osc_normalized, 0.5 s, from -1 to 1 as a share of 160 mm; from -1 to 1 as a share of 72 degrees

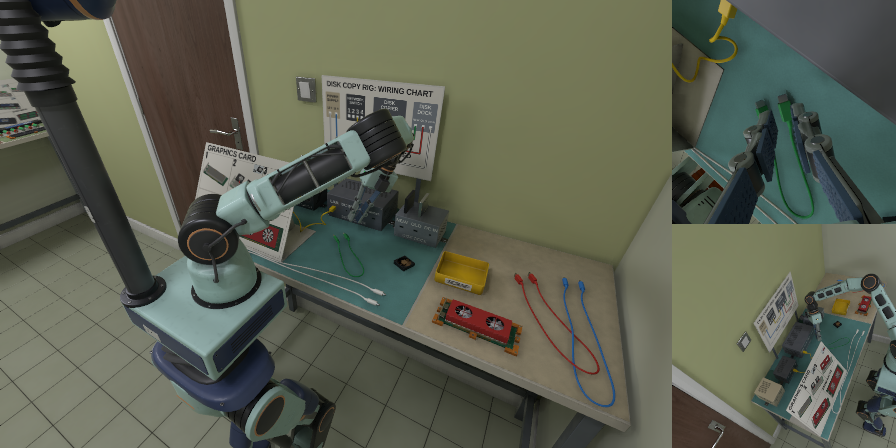R 522 -54 933, -25 36 -90, 68 -60 -42, 18. Base. Camera -301 -499 1527, 70 45 -56, 53 -85 -2

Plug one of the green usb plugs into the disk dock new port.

[-0.075, 0.033, -0.128, -0.027, 0.021, 0.025, 0.74, 0.000, 0.000, 0.000]
